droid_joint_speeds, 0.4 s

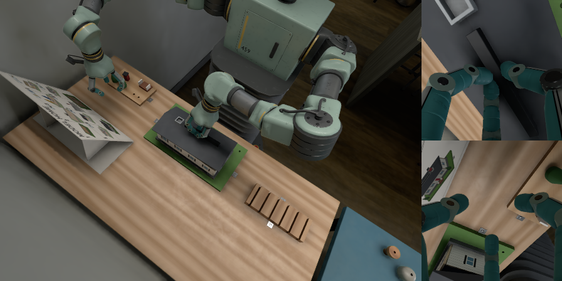R joints 89 68 -90 103 -125 108 1, 454 -411 168, 0 1 -100, -100 1 0, 57, tips 0 -36 146, 31 18 146, -32 18 147. L joints 101 10 -109 121 -127 80 -89, 402 -40 152, 22 -14 -97, -97 -1 -22, 5, tips 0 18 146, 6 -4 143, -5 -4 144. Torso joints 389. Base. Camera 732 151 859, -42 -16 -89, -55 82 11

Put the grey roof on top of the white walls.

[-0.01, 0.04, 0.01, 0.07, 0.00, 0.01, 0.09, 0.61, 0.000, 0.007, 0.000, -0.004, -0.003, 0.000, 0.005, -0.003, 0.000, -0.04, 0.07, 0.05, -0.09, 0.19, -0.08, -0.20, 0.82, 0.000, -0.001, -0.003, 0.006, 0.000, 0.003, -0.002, 0.000, 0.003, 0.000, 0.000, 0.000, 0.000]
